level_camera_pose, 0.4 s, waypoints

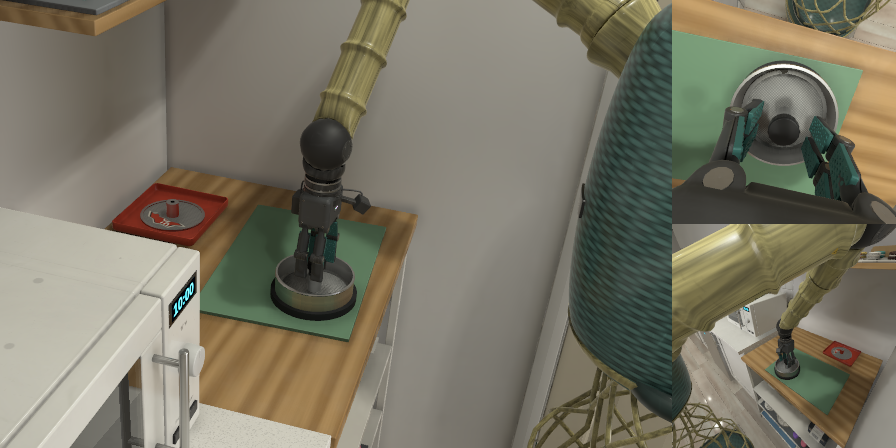R 29 777 1258, 0 100 0, -31 0 -95, 61. Base. Camera 860, 4 48 87, 100 -8 0
R507694564500600500469500405061 B500500500

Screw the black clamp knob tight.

R507694565500600500491500400003
